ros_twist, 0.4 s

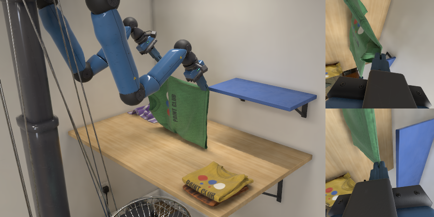R 585 -203 320, 50 -9 -86, 86 3 50, 3. L 583 103 409, 55 -25 -79, 83 8 55, 2. Base. Camera -615 -1298 815, 61 71 -34, 75 -66 -4

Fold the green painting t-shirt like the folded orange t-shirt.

right_twist: {linear: {x: 0.000, y: 0.000, z: -0.002}, angular: {x: 0.00, y: 0.00, z: 0.00}}
right_gripper: {position: 0.000}
left_twist: {linear: {x: 0.000, y: 0.000, z: -0.001}, angular: {x: 0.00, y: 0.00, z: 0.00}}
left_gripper: {position: 0.000}
cmd_vel: {linear: {x: 0.000, y: 0.000}, angular: {z: 0.000}}
